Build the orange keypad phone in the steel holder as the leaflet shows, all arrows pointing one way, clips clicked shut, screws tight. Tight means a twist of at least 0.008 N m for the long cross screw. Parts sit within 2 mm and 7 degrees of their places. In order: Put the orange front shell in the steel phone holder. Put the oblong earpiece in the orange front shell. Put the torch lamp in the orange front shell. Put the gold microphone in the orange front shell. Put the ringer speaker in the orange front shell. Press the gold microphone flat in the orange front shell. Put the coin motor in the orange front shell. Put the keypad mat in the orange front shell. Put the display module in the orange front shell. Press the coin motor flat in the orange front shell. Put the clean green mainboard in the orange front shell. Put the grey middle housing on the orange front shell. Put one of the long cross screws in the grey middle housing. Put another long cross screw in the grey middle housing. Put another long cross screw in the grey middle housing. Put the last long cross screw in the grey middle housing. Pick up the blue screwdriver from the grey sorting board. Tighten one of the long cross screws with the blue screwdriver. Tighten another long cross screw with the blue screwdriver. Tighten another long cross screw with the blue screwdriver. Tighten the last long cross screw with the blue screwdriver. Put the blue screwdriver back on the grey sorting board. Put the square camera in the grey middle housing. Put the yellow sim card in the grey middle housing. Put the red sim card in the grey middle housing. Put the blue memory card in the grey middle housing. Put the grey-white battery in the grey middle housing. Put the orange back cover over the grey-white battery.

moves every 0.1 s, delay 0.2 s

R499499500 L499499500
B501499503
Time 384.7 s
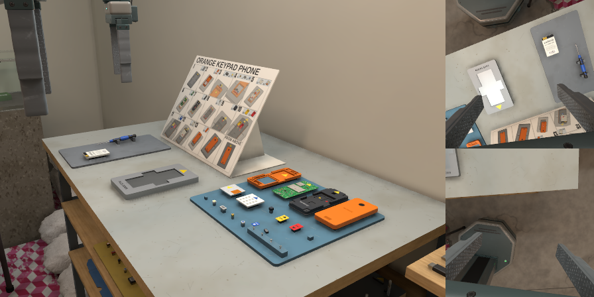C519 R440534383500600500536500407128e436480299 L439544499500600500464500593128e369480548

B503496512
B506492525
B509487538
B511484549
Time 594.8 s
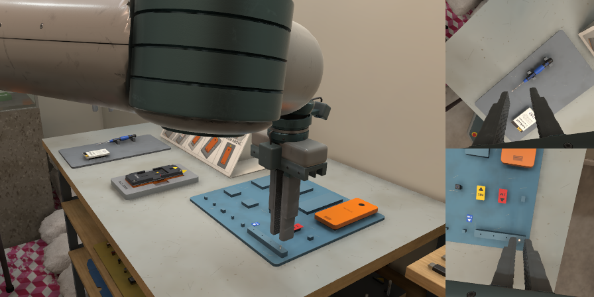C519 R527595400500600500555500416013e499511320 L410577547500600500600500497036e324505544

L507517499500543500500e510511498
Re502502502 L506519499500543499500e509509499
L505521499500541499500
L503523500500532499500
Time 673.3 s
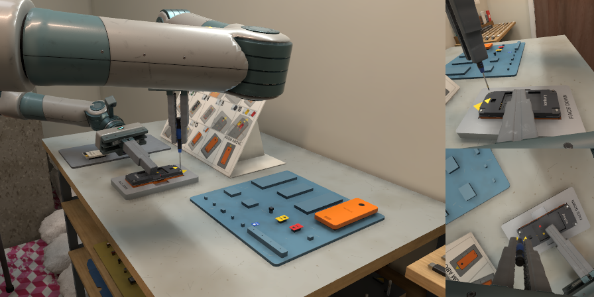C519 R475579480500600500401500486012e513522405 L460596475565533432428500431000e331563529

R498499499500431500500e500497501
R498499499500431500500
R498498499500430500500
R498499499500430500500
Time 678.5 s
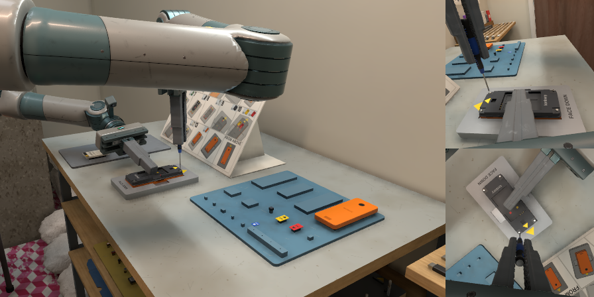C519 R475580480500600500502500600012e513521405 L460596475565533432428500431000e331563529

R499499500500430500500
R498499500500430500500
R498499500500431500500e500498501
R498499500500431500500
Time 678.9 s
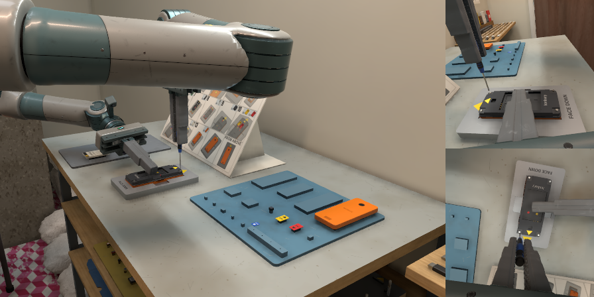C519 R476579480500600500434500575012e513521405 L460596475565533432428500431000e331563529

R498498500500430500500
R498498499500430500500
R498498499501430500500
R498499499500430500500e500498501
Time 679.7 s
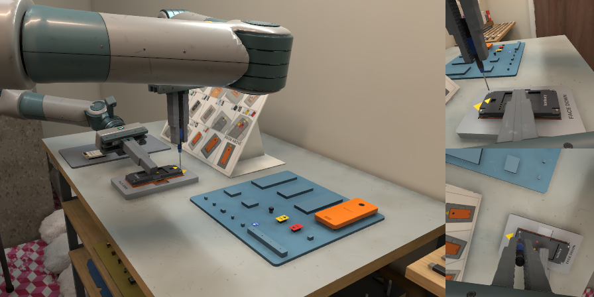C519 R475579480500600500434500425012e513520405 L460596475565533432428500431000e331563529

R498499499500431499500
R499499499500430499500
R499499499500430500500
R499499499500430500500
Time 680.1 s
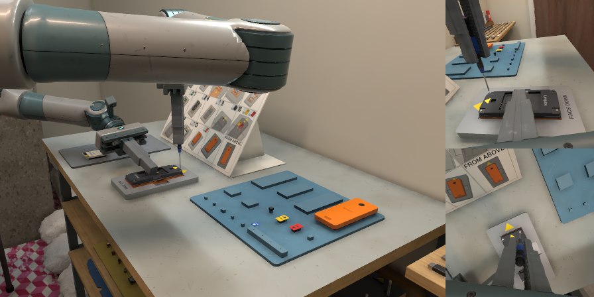C519 R475579480500600500512500401012e513519404 L460596475565533432428500431000e331563529

R499499499500430500500e500497501
R499499499500430499500
R500499499500430499500
R500500499500431499500
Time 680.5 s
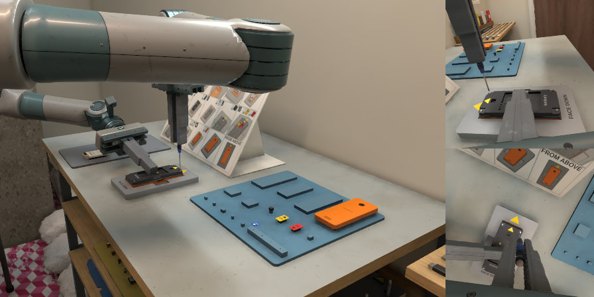C519 R475580480500600500588500453012e514519404 L460596475565533432428500431000e331563529

R500502499500441500500
R499504500500480500500
R498504500500521500500
R498503500500551500500e499501503
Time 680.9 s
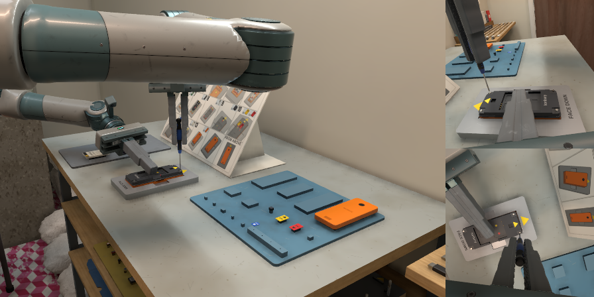C519 R475580479500600500598500518012e514519404 L460596475565533432428500431000e331563529

R498502500500560500500
R498502500500563500500
R498501500500564500500
R498502500500564500500
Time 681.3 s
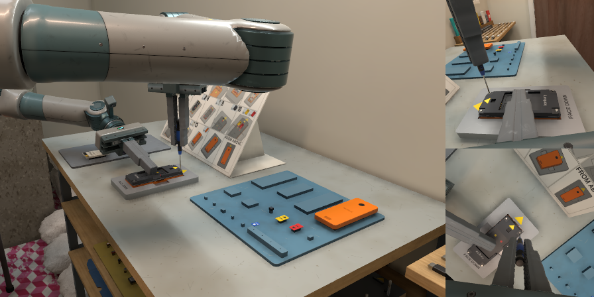C519 R475581480500600500593500463012e514519404 L460596475565534432428500431000e332563529

R498502500500564501500
R498502500501564501500
R498502500501559501500e499501502
R498501500500540500500
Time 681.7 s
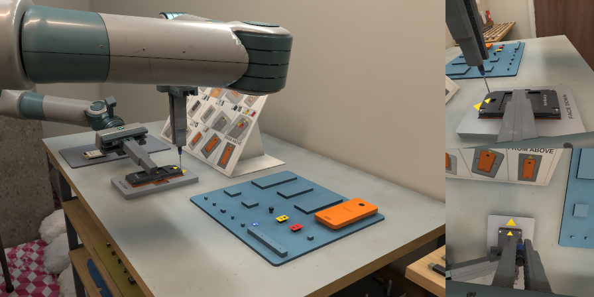C519 R475581480500600500541500409012e513520405 L460596475565533432428500431000e332563529

R498501500500520500500
hold
hold
hold
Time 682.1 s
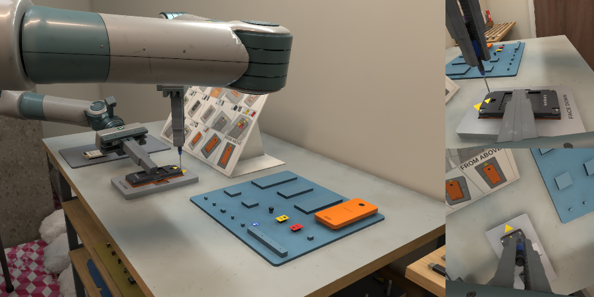C519 R475581480501600500498500400012e513520405 L460596475565533432428500431000e332563529

R498501500501522501500
R498501500500540501500
R498501500500537501500
R498501500500521500500
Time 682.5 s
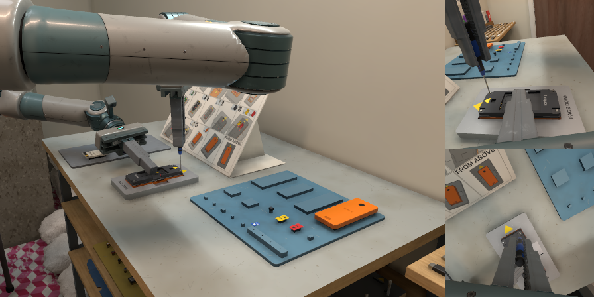C519 R475581480500600500477500403012e513520404 L460596475565533432428500431000e332563529

hold
hold
hold
R498501501500511501500
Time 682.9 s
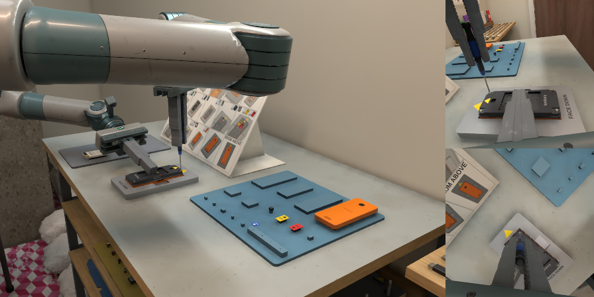C519 R475581480501600500460500408012e513521405 L460596475565533432428500431000e331563529

R497501501500523501500
R497501501501531500500
R497501500501534500500
R498501500501534500500
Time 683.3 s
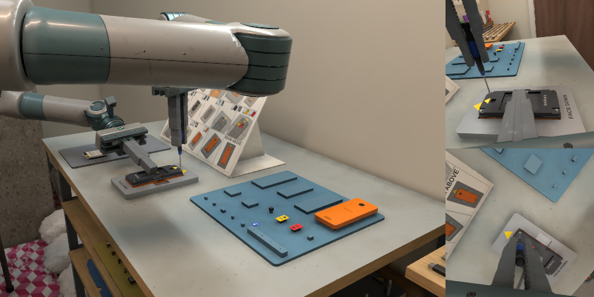C519 R475581480500600500442500419012e513521405 L460596475565533432428500431000e332563529

R498501500501534501500
R499501500501534501500
R499501500500534501500e500500500
R499501501500534500500
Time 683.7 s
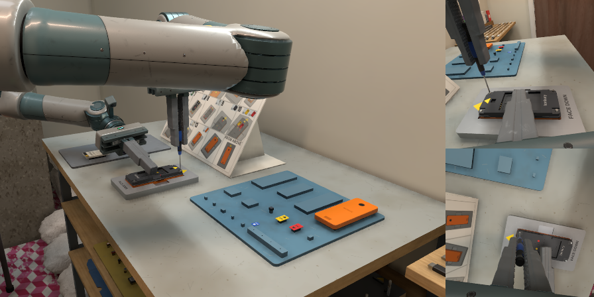C519 R475581480500600500417500444012e513522405 L460596475565533432428500431000e332563529

R498501501500534500500
R498501501501534500500
R498501500501534500500
R498501500501534500500
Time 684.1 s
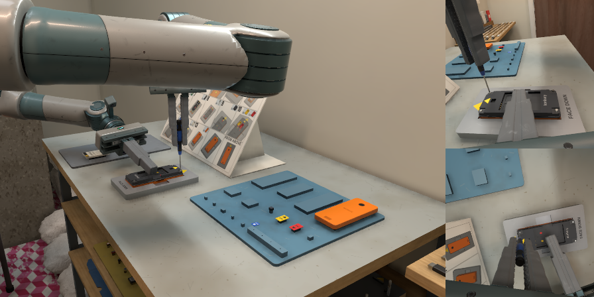C519 R475581480500600499401500487012e513522405 L460596475565533432428500431000e332563529

R498501499501534500500
R498501499501534500500
R499501499501533500500
R499501499500527501500
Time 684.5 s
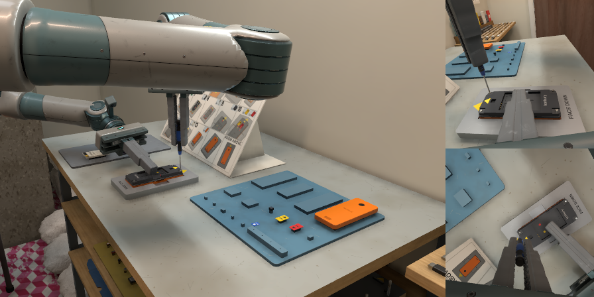C519 R475581480500600500404500528012e513522405 L460596475565533432428500431000e332563529

R499501500500519501500
R499501500500514500500
R499501500500512500500
R499501500500512500500
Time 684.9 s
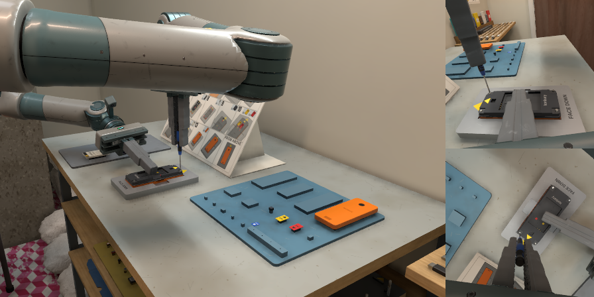C519 R475581480500600500414500551012e513523404 L460596475565533432428500431000e332563529

R499501501500513500500
R498501501500519500500e500500501
R498501501501526500500
R497501500501532499500
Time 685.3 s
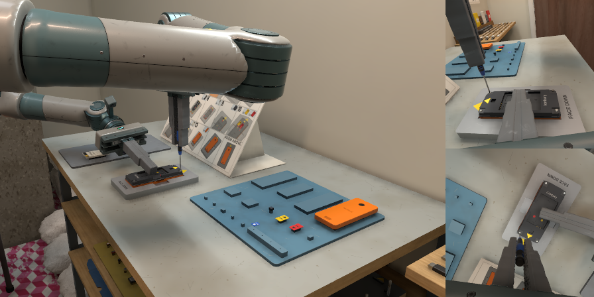C519 R476581480500600500425500566012e513523405 L460596475565534432428500431000e332563529

R497501499501532500500
R497501499501526500500
R498501499500519501500
R498501499500514501500
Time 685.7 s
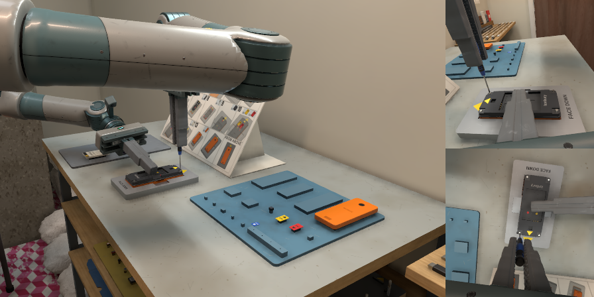C519 R475581480500600500453500588012e513523405 L460596475565533432428500431000e332563529

R498501499500512501500
R498501499500512500500
R498500499500513500500
R499500499500519500500
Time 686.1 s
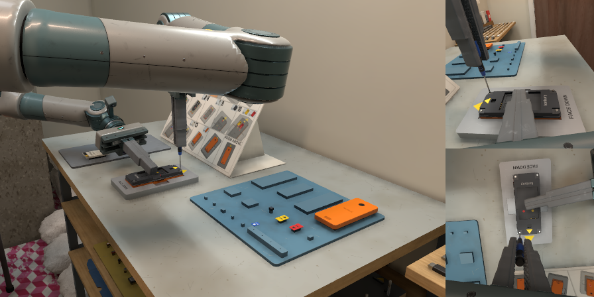C519 R476581480500600500467500595012e513524404 L460596475565533432428500431000e331563529

R499500500500525501500
R499500500500524501500e500498501
R499500500500519500500
R499499500500495500500e499501503
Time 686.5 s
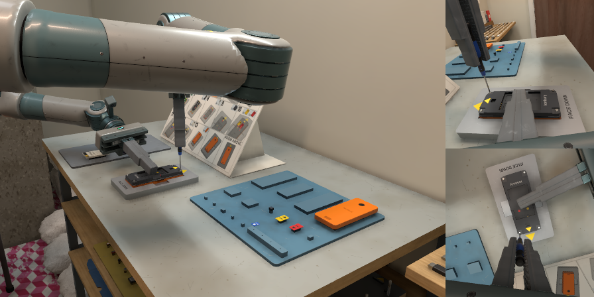C519 R476581480500600500492500600012e513524404 L460596475565533432428500431000e331563529

R499499499500489500500
hold
hold
hold
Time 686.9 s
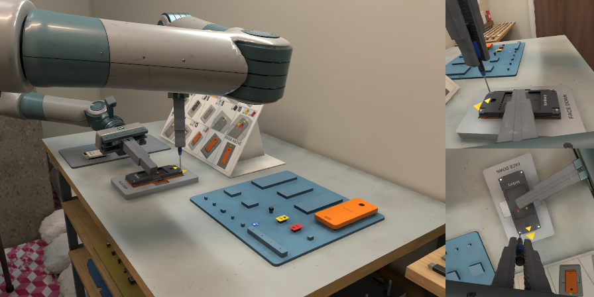C519 R476581480500600500487500599012e513524404 L460596475565533432428500431000e331563529

R498496500
R498493499500497500500
R495488498500484500500
R491486495500468499500
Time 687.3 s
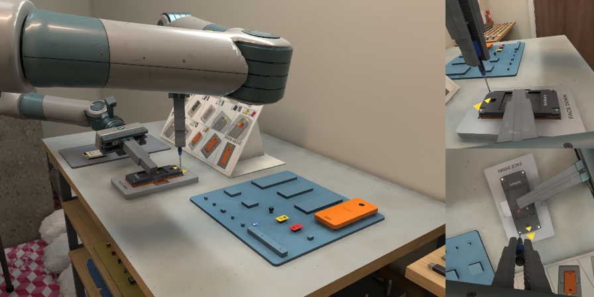C519 R476580480500600500486500599012e513523404 L460596475565533432428500431000e331563529

R488488493500452499500
R486492491500442499500
R485496491499437500500
R485498491499436500500
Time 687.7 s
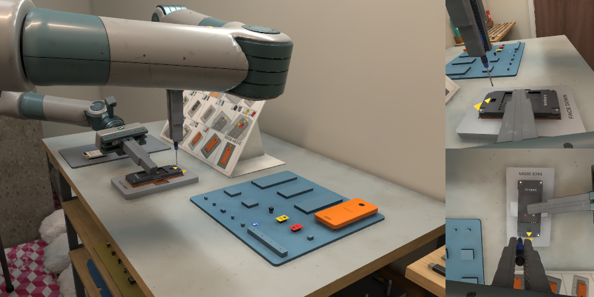C519 R472577478501600500441500580012e513522404 L460596475565533432428500431000e331563529

R485499491499436500500e500499501
R485499491500436500500e500499500
R485498491500436500500e501498499
R485499490500436500500e500500500
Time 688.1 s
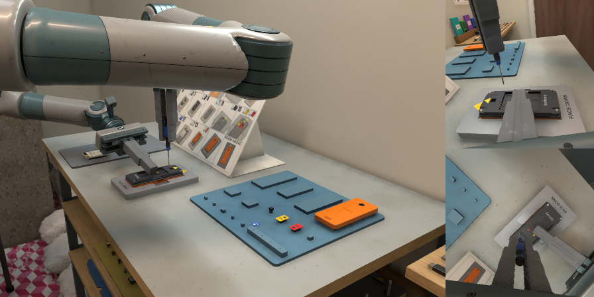C519 R468577475501600500403501525012e513522405 L460596475565533432428500431000e331563529

R485499490499435500500e499500503
R485499490499435500500e499500503
R484499491499435500500e499500504
R485499491499436500500
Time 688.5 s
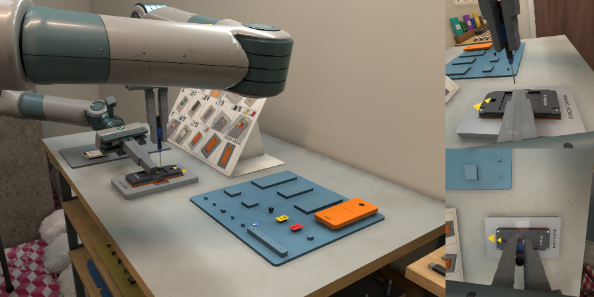C519 R463577471501600500420501441012e513521405 L460596475565533432428500431000e331563529

R485499491499436500500
R485499491499436500500
R485499491500436500500
R485499491500435500500e499501503
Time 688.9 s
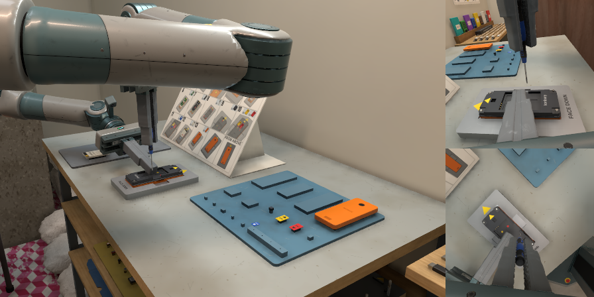C519 R458576468501600500485500401012e513521405 L460596475565533432428500431000e331563529

R485500490500435500500e498500504
R484500490499437500500e499499505
R484503490499448500500
R486506492499462500500
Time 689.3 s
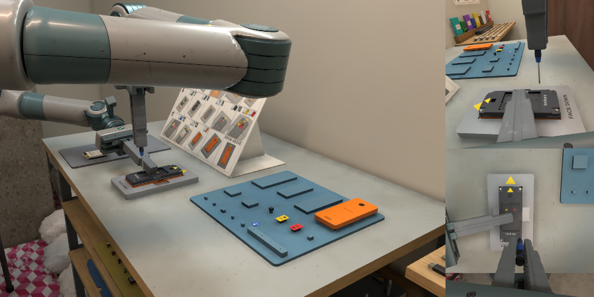C519 R454577465500600501551500414012e513522406 L460596475565533432428500431000e332563529

R490505494500479500500
R495503497500490500500
hold
hold
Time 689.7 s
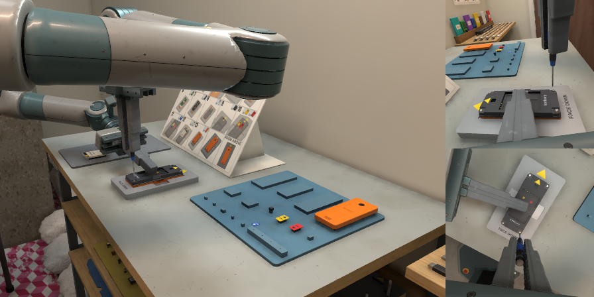C519 R450579463500600500583500444012e512523407 L460596475565533432428500431000e332563529

hold
R499499499500477500500
R500500499500454500500
R500500499500436499500
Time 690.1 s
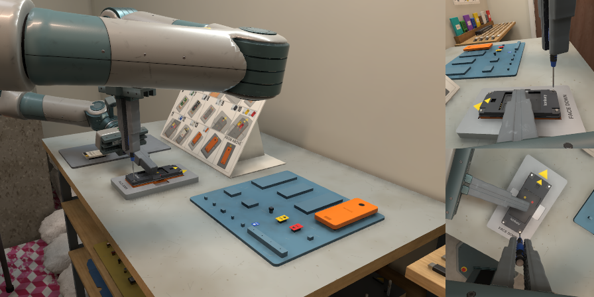C519 R450579463500600500584500446012e512523407 L460596475565533432428500431000e332563529

R500500499500432499500e501498499
R499501500500430499500
R499503500500438500500
R499505500500477500500
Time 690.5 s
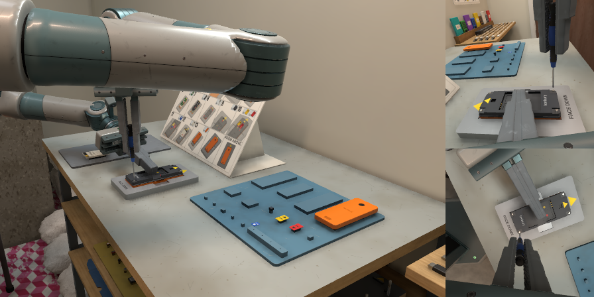C519 R450579463500600500599500517012e512523407 L460596475565533432428500431000e332563529

R499505499500522500500
R498503499500555500500
R498502499500567500500e498502503
R497502499500570500500
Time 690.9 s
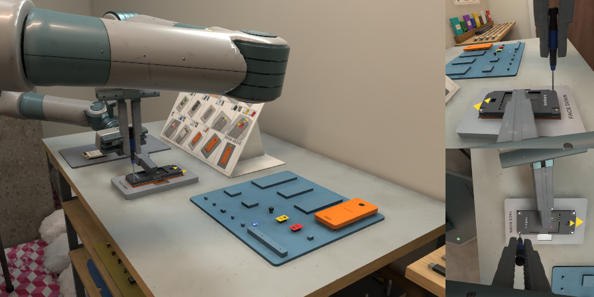C519 R450580463500600501597500525012e512524406 L460596475565533432428500431000e332563529

R498502500500571500500
R498502500500571500500
R498502500500571501500e498503502
R498502500501570500500
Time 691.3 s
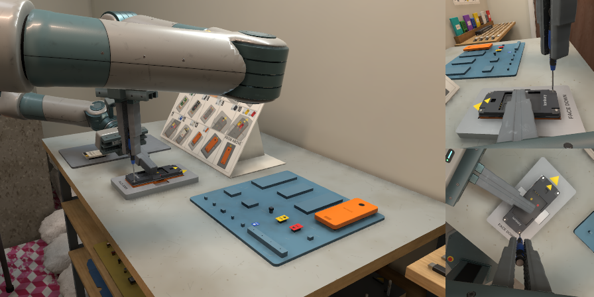C519 R450581463501600500583499444012e512525407 L460596475565533432428500431000e332563529

R498502500501570500500
R498502501501571500500
R498502501501571501500e499503500
R499502501501571501500
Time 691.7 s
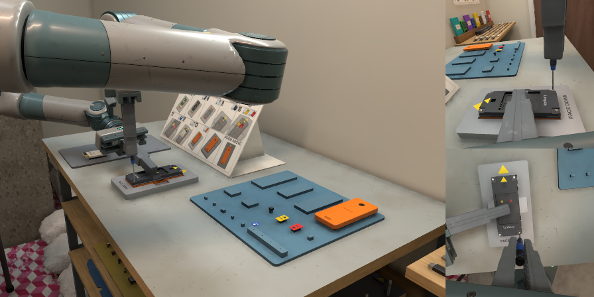C519 R450581463501600500513500401012e512525408 L460596475565533432428500431000e332563529

R499502501501570500500
R499502501501571500500
R499502501501571500500
R500502501501571500500e499502500
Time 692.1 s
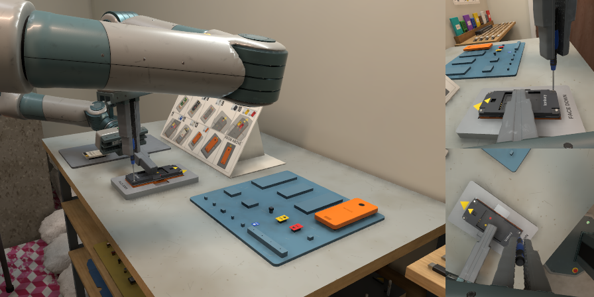C519 R450581463500600500434500425012e512526408 L460596475565534432428500431000e332563529

R500502501501570500500
R500502500501570500500
R500501500501571499500
R499500499501571499500
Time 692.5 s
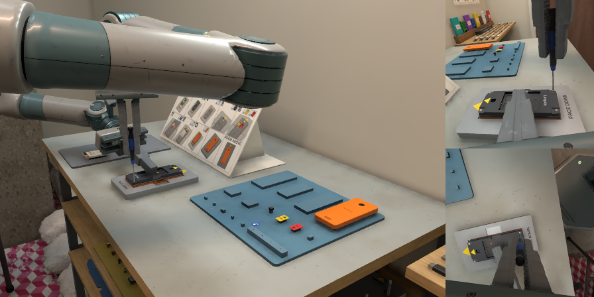C519 R450581463500600500400500500012e512526407 L460596475565533432428500431000e332563529

R499500499500571499500e500501501
R500500499500570500500
R500500499500570500500
R499500499501570500500
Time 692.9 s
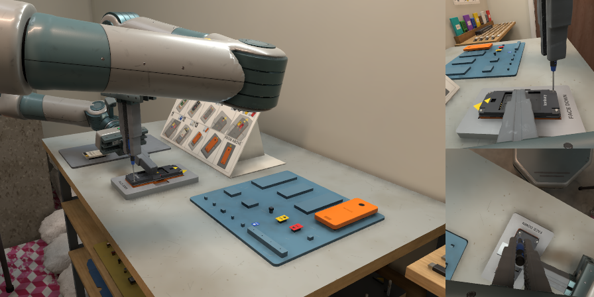C519 R450581463500600500434500575012e512527407 L460596475565533432428500431000e332563529

R499500499501570499500
R499500499500570500500e500503499
R499500499500554500500
R499500500500531500500
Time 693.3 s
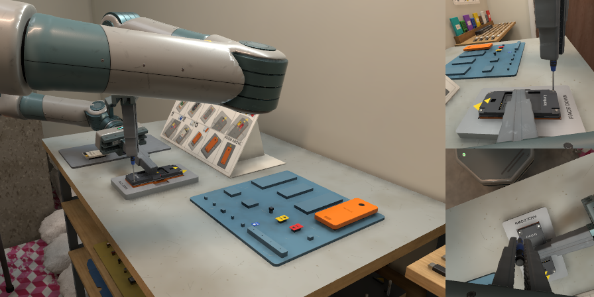C519 R450581463500600500513500599012e512528407 L460596475565534432428500431000e332563529

hold
hold
hold
R499497500500476499500e503486500
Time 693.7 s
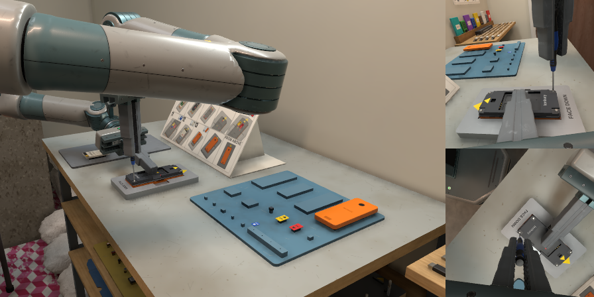C519 R450581463500600500539500592012e512528407 L460596475565533432428500431000e332563529

R499493500500452499500
R499492500500435500500e501484502
R498495500500431500500e501493500
R498498501500431500500e501496500
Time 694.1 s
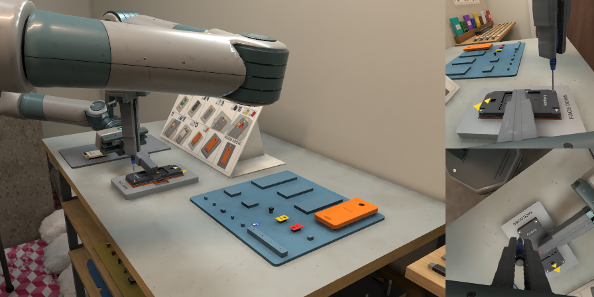C519 R451580463501600500495500600012e512524407 L460596475565533432428500431000e332563529

R498499501500431500500
R498499501500430500500
R498499500500430500500
R498499500500430500500
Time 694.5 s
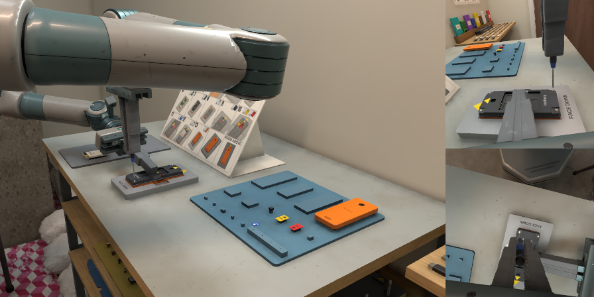C519 R450579463500600500430500571012e512523407 L460596475565533432428500431000e331563529

R498499499500430500500e500499500
R497499499500430500500
R497498499500430500500
R498499499500431500500
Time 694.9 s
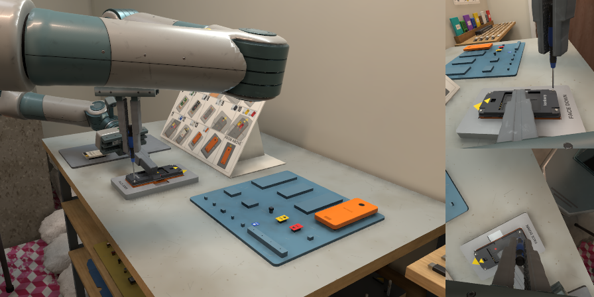C519 R450579463500600500401500483012e512523407 L460596475565533432428500431000e332562529

R498499499500431499500e501498500
R498499499500430499500
R498499499500430499500
R498499499499430500500
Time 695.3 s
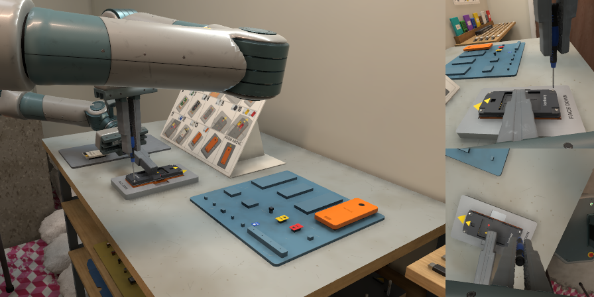C519 R450579463501600501447501415012e512522407 L460596475565533432428500431000e332563529

R499499499499430500500
R499499499499430500500e500497501
R499499499500430500500
R499499499500431500500
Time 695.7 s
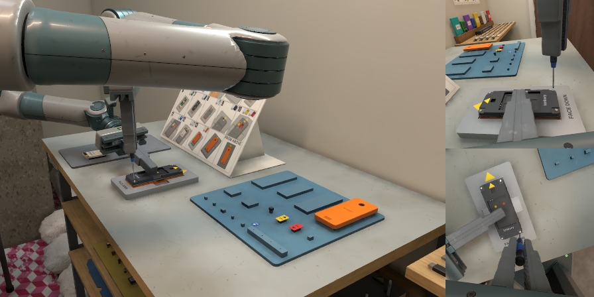C519 R450579463500600500519500402012e512523408 L460596475565533432428500431000e332563529

R500499499500431499500
R500499499500430499500
R500499499500430499500e500497500
R499499499500430500500
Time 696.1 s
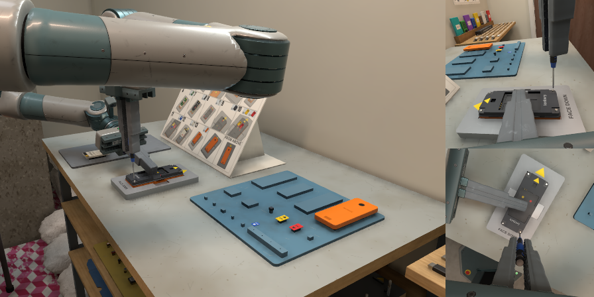C519 R450579463500600500591500459012e513522407 L460596475565533432428500431000e332563529

R499500499500430500500
R500502500500432499500
R500504500500464499500
R499504500500510499500
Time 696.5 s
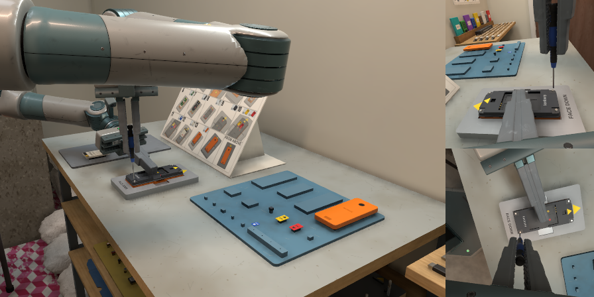C519 R450580463500600500591500541012e513522406 L460596475565533432428500431000e332563529

R498503499500548500500e500502500
R497502499500565500500
R497502499500569501500
R497502500500570501500
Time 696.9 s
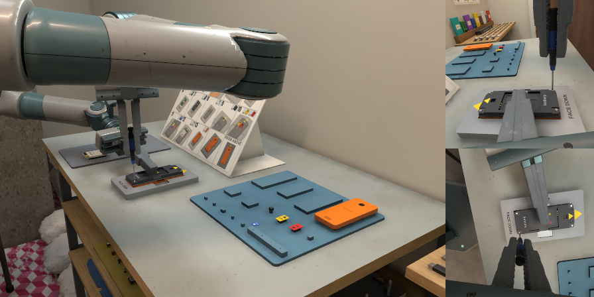C519 R450581463501600500599499510012e513522407 L460596475565534432428500431000e332563529

R497502500500570501500e499503502
R497502500500571501500
R497502500501571501500
R497502501501571501500
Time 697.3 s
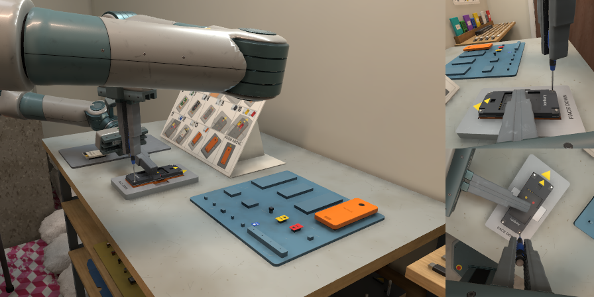C519 R450581463501600500574499432012e512523407 L460596475565533432428500431000e332563529

R498502501501570501500
R498502501501570501500e500501499
R498502501501571500500
R498502501501571500500
